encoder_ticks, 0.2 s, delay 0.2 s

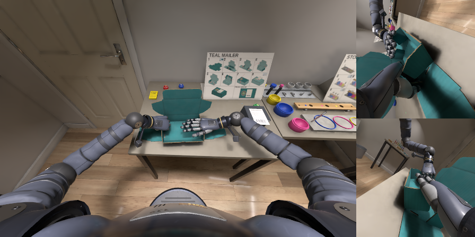R joints 33 44 -52 88 118 -57 -84, 456 -106 16, -1 47 -88, -2 88 47, 29, tips 55 104 74, 26 143 97, 5 153 102, -18 144 98, -40 123 85. L joints 27 36 -47 107 52 -54 -59, 508 83 20, 54 1 -84, 7 100 5, 0, tips 13 -38 124, 21 -52 125, 4 -52 125, -13 -50 122, -28 -49 109. Torso joints 703. Base. Head 0 53. Camera 122 0 607, 61 0 -79, 0 -100 0
2418,2548,1451,3047,3395,1398,1088,29,55,104,74,26,143,97,5,153,102,-18,144,98,-40,123,85,2360,2455,1515,3267,2638,1433,1372,0,13,-38,124,21,-52,125,4,-52,125,-13,-50,122,-28,-49,109,703,0,0,2048,2048,2648

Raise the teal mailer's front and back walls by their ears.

2438,2507,1452,2973,3395,1369,1061,28,55,104,74,26,143,97,5,154,102,-18,144,98,-40,122,86,2361,2452,1512,3256,2642,1432,1369,0,19,-51,120,20,-43,121,5,-50,124,-12,-47,121,-28,-49,109,702,0,0,2048,2049,2648
